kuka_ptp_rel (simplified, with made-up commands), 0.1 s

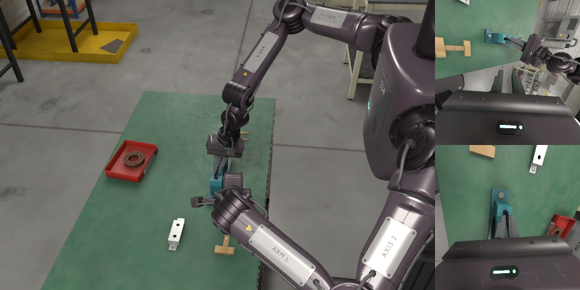R joints 92 33 -126 93 -43 -12 -137, 541 -151 125, 28 8 -96, 92 25 30, 5. L joints 33 47 -44 105 -58 6 129, 461 38 242, 9 -81 -58, 4 -58 81, 18. Torso joints 912. Base. Camera 354 808 1076, 14 -74 -66, -99 -15 -4

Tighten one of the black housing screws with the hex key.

R: PTP_REL {A1 -0.10, A2 0.05, A3 -0.06, A4 0.11, A5 0.11, A6 -0.16, A7 0.01}
R: GRIP(0.0)
